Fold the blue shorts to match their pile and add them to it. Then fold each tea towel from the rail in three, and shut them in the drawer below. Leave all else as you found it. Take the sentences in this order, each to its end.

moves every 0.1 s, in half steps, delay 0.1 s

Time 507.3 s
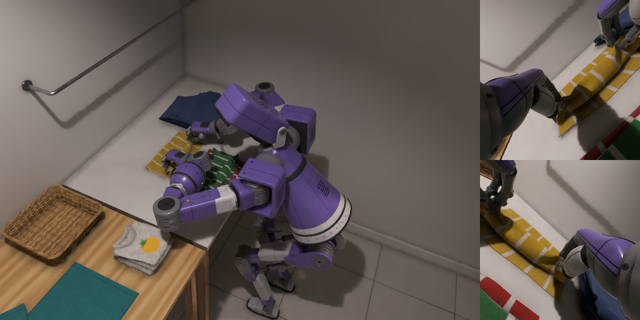C543 R460792590462591518411459519000t515547620i518561625m504557624r487554622e544756639 L441792546462591517572541443000t517453620i516440625m504443625r487447622e453754451

hold
hold
hold
hold
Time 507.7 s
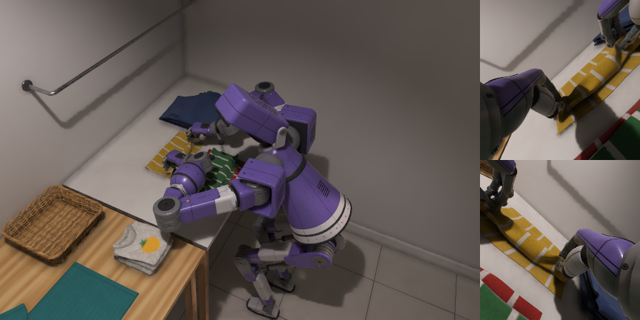C543 R460793590462591518411459519000t515547620i518561625m504557624r487554622e544756639 L442793546462591517572541443000t517453620i516440625m504443625r487447622e453754451

hold
R502502500499500496500 L500502500499500496500
R504504499496500489500 L502504500496500489500
R504504499492500485500 L502504498494502485500
R505502497492500485500 L504504499494502485500
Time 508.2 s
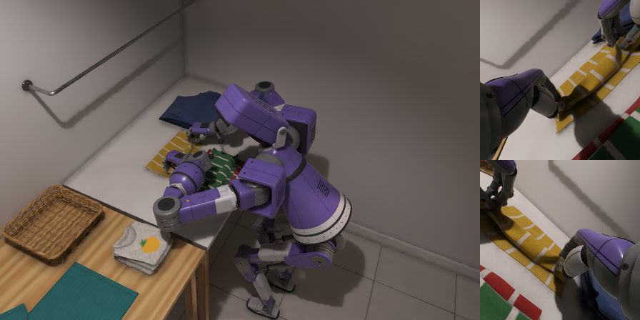C543 R461794590468593515408465520000t515547620i518561625m504557624r487554622e544754639 L443794546468593515574535442000t517453620i516440625m504443625r487447622e453754451

R505502497494500487500 L502502498494500487500
R505504497494500487500t504520490i502479492 L504504499494500487500t502480490i504521492m500509496
R504502499494500489500t503517492i502481493m500492497 L504504499494500489500t502485493i504518494m500507497
R506500499495500491500t503515493i502482494m500493497 L504502499495500491500t500487494i502516494
